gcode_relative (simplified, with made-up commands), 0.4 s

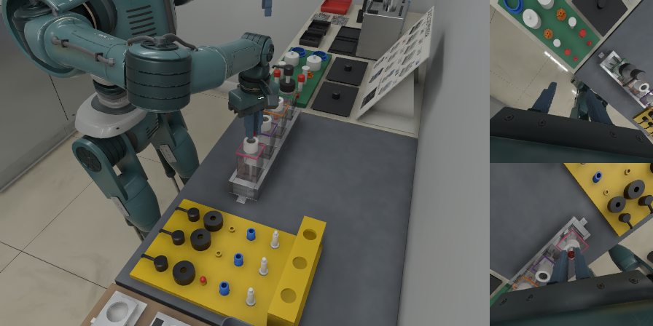R 376 -35 195, 0 -1 -100, -51 -86 1, 13. L 239 419 317, 1 1 -100, 47 -89 0, 56. Base. Camera 629 -689 740, -28 68 -68, 92 39 0

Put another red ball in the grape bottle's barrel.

T1 G91 G1 X-5.9 Y84.5 Z3.8 A0.0 B0.0 C0.0 S9.8
